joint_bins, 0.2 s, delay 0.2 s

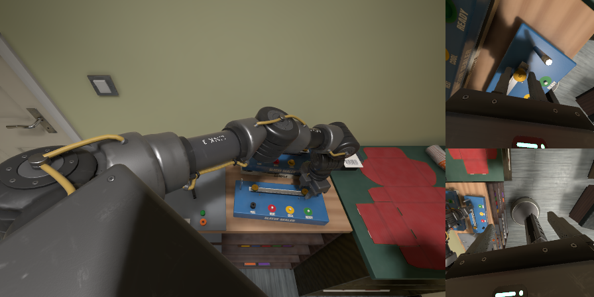R joints 152 42 -119 130 -74 44 -151, 370 -290 1365, 0 0 -100, -61 -79 0, 110. L joints 74 -9 -105 33 -70 2 -83, 603 41 925, 0 0 -100, -60 -80 0, 35. Torso joints 910. Head 40 49. Camera 111 50 1603, 51 42 -75, 64 -77 0

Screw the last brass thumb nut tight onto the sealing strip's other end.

128 128 128 128 128 128 128 255 123 128 150 120 123 109 200 81 128 128 128
